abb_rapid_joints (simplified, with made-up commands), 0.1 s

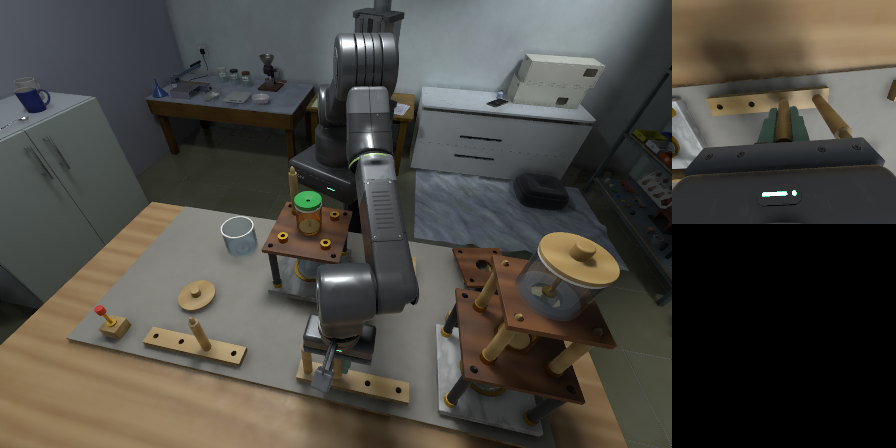R joints -40 68 47 0 65 18, 628 395 83, 0 0 -100, 39 -92 0, 16. Torso joints 473. Base. Camera 837 521 655, -62 -41 -67, -57 82 2
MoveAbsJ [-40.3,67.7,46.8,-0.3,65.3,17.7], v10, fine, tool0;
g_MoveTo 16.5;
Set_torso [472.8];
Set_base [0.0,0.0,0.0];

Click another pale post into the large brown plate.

MoveAbsJ [-40.3,64.4,48.0,-0.3,67.4,17.7], v200, fine, tool0;
g_MoveTo 0.4;
Set_base [-0.1,0.1,0.0];
